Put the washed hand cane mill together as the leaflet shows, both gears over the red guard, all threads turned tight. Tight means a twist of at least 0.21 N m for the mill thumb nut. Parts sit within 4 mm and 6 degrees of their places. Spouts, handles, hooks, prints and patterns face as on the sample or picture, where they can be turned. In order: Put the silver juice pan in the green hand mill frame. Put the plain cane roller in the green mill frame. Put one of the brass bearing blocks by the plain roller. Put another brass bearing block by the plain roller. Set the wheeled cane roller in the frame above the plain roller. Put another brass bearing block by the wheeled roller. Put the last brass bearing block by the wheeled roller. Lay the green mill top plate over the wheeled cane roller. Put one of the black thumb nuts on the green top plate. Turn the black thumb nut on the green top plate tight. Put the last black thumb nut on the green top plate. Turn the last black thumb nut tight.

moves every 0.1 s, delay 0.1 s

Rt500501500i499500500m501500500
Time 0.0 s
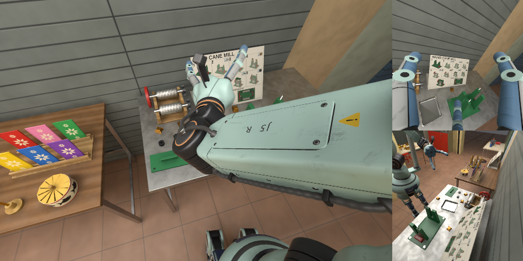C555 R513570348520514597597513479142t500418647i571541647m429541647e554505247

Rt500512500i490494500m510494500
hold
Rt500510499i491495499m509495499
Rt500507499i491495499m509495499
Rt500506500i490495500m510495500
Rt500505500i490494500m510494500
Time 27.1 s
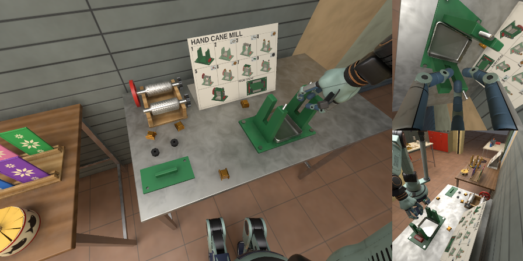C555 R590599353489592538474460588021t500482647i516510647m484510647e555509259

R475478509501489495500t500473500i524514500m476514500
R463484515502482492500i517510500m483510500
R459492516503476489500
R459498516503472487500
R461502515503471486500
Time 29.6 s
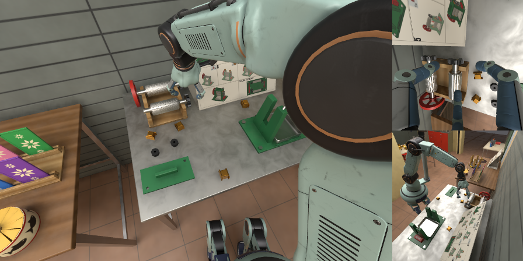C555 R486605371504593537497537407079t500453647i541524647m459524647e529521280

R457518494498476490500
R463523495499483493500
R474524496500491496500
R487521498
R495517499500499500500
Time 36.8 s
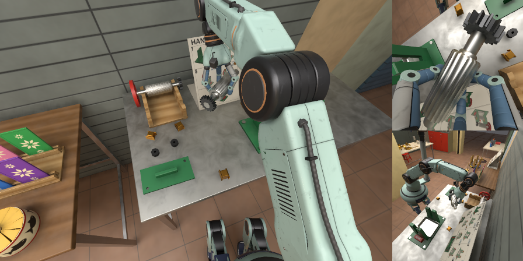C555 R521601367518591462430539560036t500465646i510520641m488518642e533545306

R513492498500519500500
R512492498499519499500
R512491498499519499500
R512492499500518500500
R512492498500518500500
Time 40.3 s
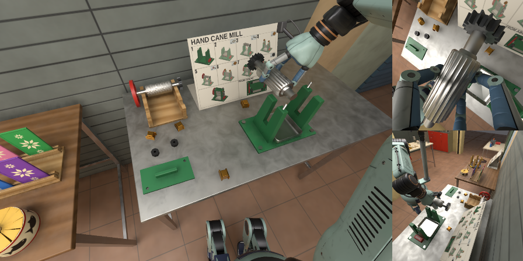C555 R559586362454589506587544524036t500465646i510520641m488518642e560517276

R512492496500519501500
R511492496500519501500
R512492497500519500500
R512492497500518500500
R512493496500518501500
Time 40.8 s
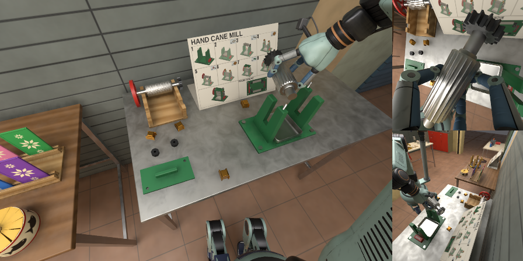C555 R565584361458588522589544491036t500465646i510520641m488518642e558512268

R511493496500518501500
R511493497500519500500
R512493497500519500500
R512494497500519500500
R511495496500518500500
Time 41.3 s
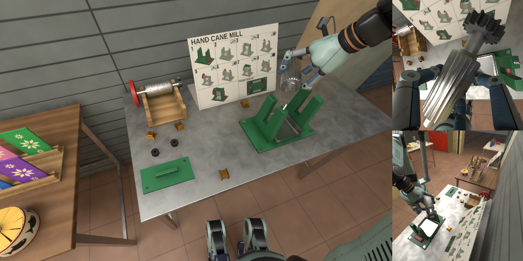C555 R572582360468588535580545460036t500465646i510520641m488518642e555509261

R511495496500519501500
R512495496500519501500
R513496497500519500500
R513498497501518500500
R513499496501519500500
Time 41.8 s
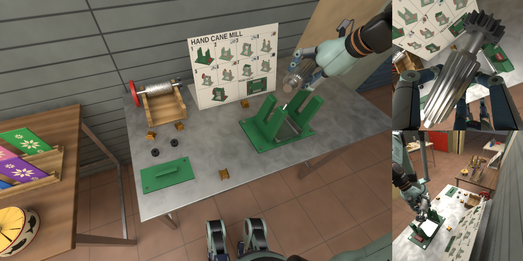C555 R579582359481587545561546435036t500465646i510520641m488518642e552507255

R515502496500519500500
R515506497500519500500i490475488
R514512497500518500500t500530487
R512519497501515500500m513478488
R509524497501512500500
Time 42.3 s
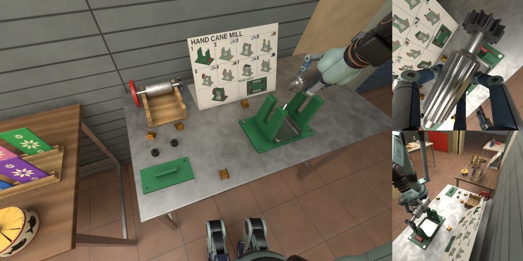C555 R587589358497587549536547419036t500465645i510519641m489518642e551507253

R505522498500507500500
R502515499
R500507498
R500501498
hold
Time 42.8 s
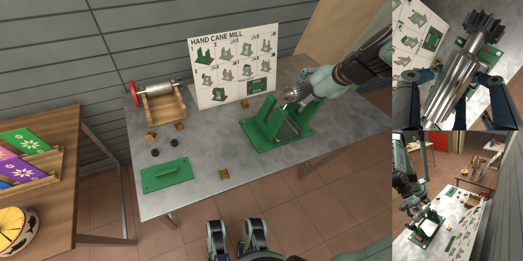C555 R588598358500587549531547417036t500465645i510519641m489517642e552508255

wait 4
R499496498
hold
hold
hold
R499500500500501500500
R498503501501502499500
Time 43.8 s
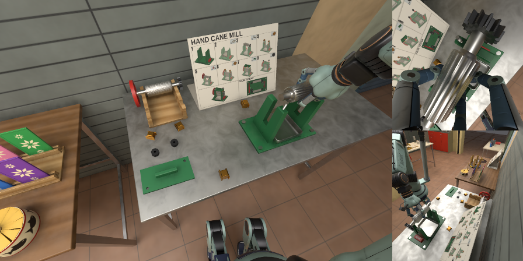C555 R588598358500587549531547417036t500465645i510519641m489517642e552508255

R498504501501502498500
R498504501
R499505501501501499500
R499507501501502499500
R499509499
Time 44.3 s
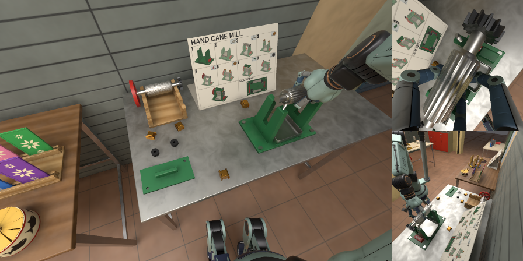C555 R587602359504587550530547417036t500465645i510519641m489517642e553508256

R500510499
R500513499
R500516498
R500523498
R499529498i492475490m512483490
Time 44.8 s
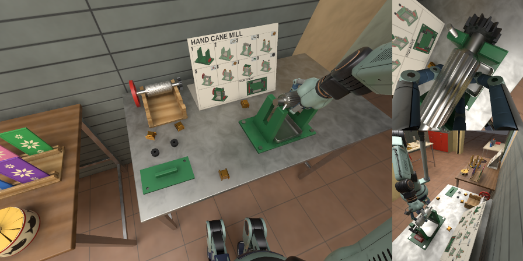C555 R587611359505586550528547416033t500465645i508519640m489513641e555510262

R500533498500499500500t500529488i494476491m510487491
R500532497i496478493m509490493
R500523497
R499515496i496477492m509489492
R500509496
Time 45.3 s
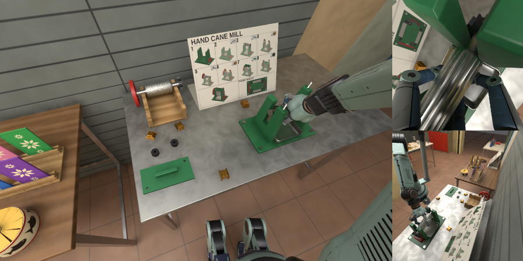C555 R587628359505587550529546416028t500467645i507517639m491511640e558513270

R500507497
R500506497i496476492m510490492
R500505496
R500502496
Rm507491494
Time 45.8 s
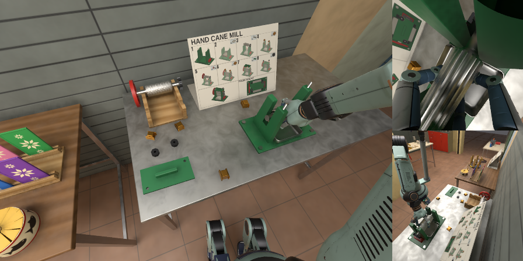C555 R587632359505587550529546416026t500467645i508515640m494511639e559515273

hold
hold
R500498496
R500499496
hold
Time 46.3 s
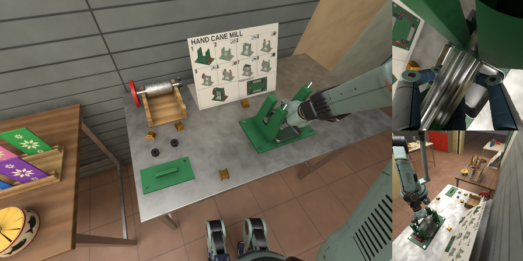C555 R587633360505587550529546416026t500467645i508515640m494511639e559515274

Ri494478491m505491495
hold
hold
R500498496
R500499496
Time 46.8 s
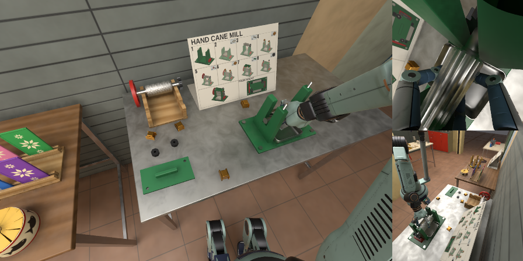C555 R587634360505587550529546416025t500467645i509514640m495512639e559515274

Ri493479490m504491495
hold
hold
Ri492480490m503491496
R500496498500500500500
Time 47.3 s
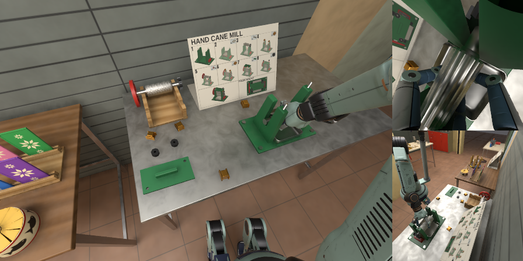C555 R587634359505587549529546416025t500468644i509514640m495512639e560515274

hold
Rt500527488
hold
R500497498500500500500i491480489m502490496
hold
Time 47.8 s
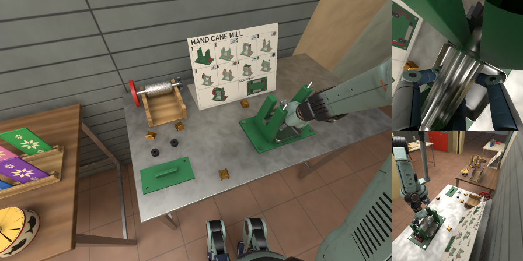C555 R587635360506587549529546416024t500469644i509514640m495512639e560516275

R500496498
hold
Rt501524489i490482489m504492496
R500499498t500512496i494493496m501495498
Rt500499500i500499500m500499500
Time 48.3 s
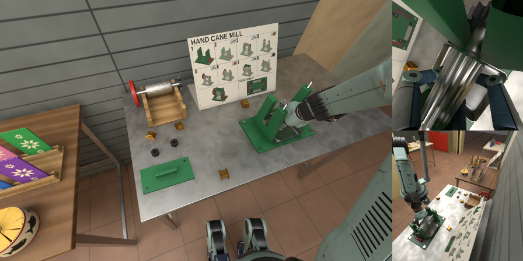C555 R587635360506587549529545416024t500471644i508515640m495513640e560516275

Rt500497500i503500500m498501500
Rt500496500i504501500m496502500
Rt500488501i519507503m479509503
Rt500480502i529512505m467512505
Rt500485502i532508504m472508505
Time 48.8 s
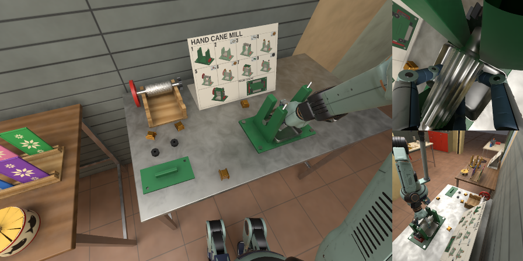C555 R587634360506587549529546416057t500456645i525522644m476521644e560516275

Rt500496501i517502503m485503503
Rt500504500i505498501
Rt500504500
Ri499498500m499499500
hold
R500500499
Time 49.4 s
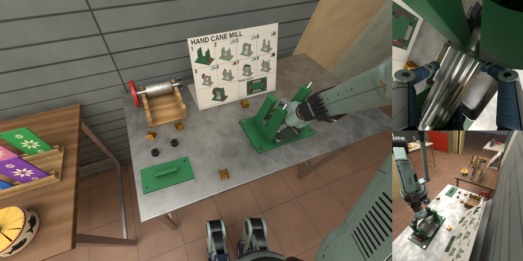C555 R587634360506587549529546416077t500453646i540523646m460523646e560516275

R501499497501500501500
R501499497
hold
R500500500
hold
R500498499
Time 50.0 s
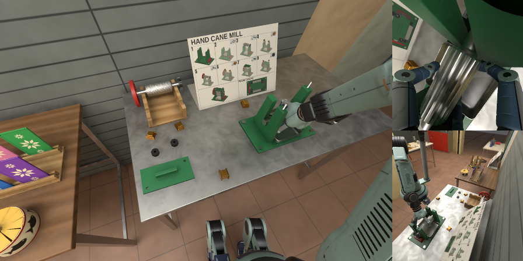C555 R587634359505587550529547416077t500453646i540523646m460523646e560515274

R501496498
R502492495
R502488493
R502489494
hold
